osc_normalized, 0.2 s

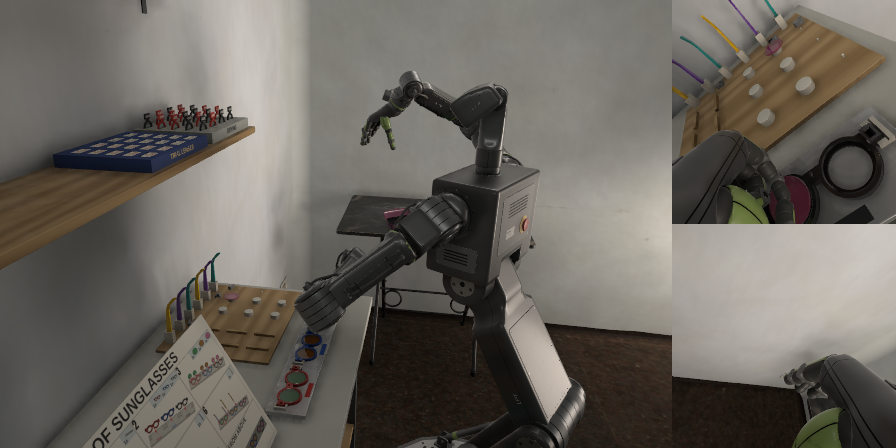R 481 -179 452, 0 0 -100, 100 0 0, 96, tips 15 -12 123, 21 106 124, 4 106 125, -13 107 122, -28 104 102. L 371 236 22, 0 0 -100, -87 -49 0, 0, tips 18 -39 107, 19 -52 108, 6 -43 74, -10 -41 66, -22 -39 60. Base. Camera -480 1206 782, 60 -73 -34, -77 -64 1

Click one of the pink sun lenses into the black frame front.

[0.000, 0.000, 0.000, 0.000, 0.000, 0.000, -1.00, 0.000, 0.000, 0.000, 0.000, 0.000, 0.000, 0.000, 0.000, 0.000, 0.000, 0.000, 0.000, 0.000, 0.000, 0.000, 0.072, 0.029, 0.006, 0.000, 0.000, 0.000, 1.00, 0.000, 0.013, -0.007, 0.000, 0.000, 0.000, 0.000, 0.000, 0.000, 0.000, 0.000, 0.000, 0.000, 0.000, 0.000, 0.000, 0.000, 0.000]
